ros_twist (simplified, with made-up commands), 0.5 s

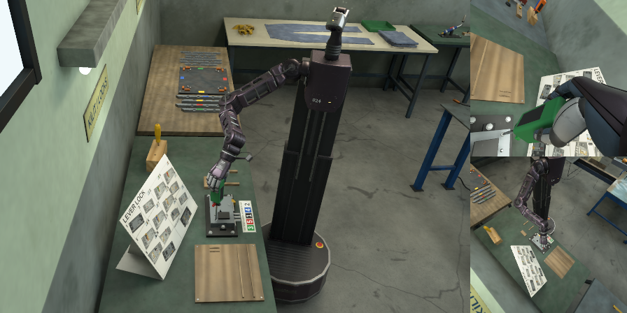R 555 -369 221, -1 -7 -100, 93 -37 2, 36, tips 10 13 104, 17 61 105, 3 62 105, -11 63 101, -23 58 92. Base. Camera 1797 -162 1270, -81 -10 -58, -17 98 7

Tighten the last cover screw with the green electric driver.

twist: {linear: {x: -0.001, y: -0.001, z: -0.003}, angular: {x: 0.00, y: 0.00, z: 0.00}}
gripper: {position: 0.021}
thumb: {thumb_x: 0.003, thumb_y: -0.001, thumb_z: 0.001}
index: {index_x: 0.000, index_y: 0.000, index_z: 0.000}
middle: {middle_x: -0.001, middle_y: 0.002, middle_z: 0.002}
ring: {ring_x: -0.002, ring_y: 0.003, ring_z: 0.001}
little: {little_x: 0.000, little_y: 0.000, little_z: 0.000}
cmd_vel: {linear: {x: 0.000, y: 0.000}, angular: {z: 0.000}}
